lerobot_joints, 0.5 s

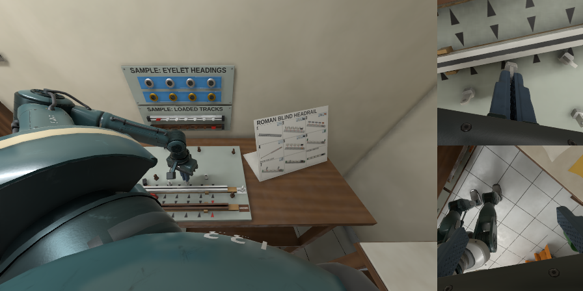R joints 168 73 -124 120 -50 115 -131, 267 -329 492, 0 0 -100, 0 -100 0, 110. L joints 78 90 -113 122 69 -61 54, 283 395 86, 0 0 -100, -27 96 0, 3. Torso joints 483. Base. Head 40 43. Camera 93 53 616, 56 47 -68, 64 -77 0
{"right_j1.pos": 168.3, "right_j2.pos": 72.9, "right_j3.pos": -124.5, "right_j4.pos": 120.0, "right_j5.pos": -50.4, "right_j6.pos": 115.4, "right_j7.pos": -130.5, "right_grip.pos": 100, "left_j1.pos": 77.6, "left_j2.pos": 89.8, "left_j3.pos": -112.9, "left_j4.pos": 122.4, "left_j5.pos": 69.0, "left_j6.pos": -60.9, "left_j7.pos": 53.9, "left_grip.pos": 3, "t1.pos": 483.2, "forward.pos": 0.0, "left.pos": 0.0, "turn_left.pos": 0.0, "pan.pos": 39.9, "tilt.pos": 42.9}

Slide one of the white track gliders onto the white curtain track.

{"right_j1.pos": 168.3, "right_j2.pos": 72.9, "right_j3.pos": -124.5, "right_j4.pos": 120.1, "right_j5.pos": -50.4, "right_j6.pos": 115.4, "right_j7.pos": -130.5, "right_grip.pos": 100, "left_j1.pos": 81.2, "left_j2.pos": 74.3, "left_j3.pos": -108.3, "left_j4.pos": 122.7, "left_j5.pos": 72.8, "left_j6.pos": -70.7, "left_j7.pos": 37.1, "left_grip.pos": 0, "t1.pos": 483.3, "forward.pos": 0.0, "left.pos": 0.0, "turn_left.pos": 0.0, "pan.pos": 39.8, "tilt.pos": 42.9}
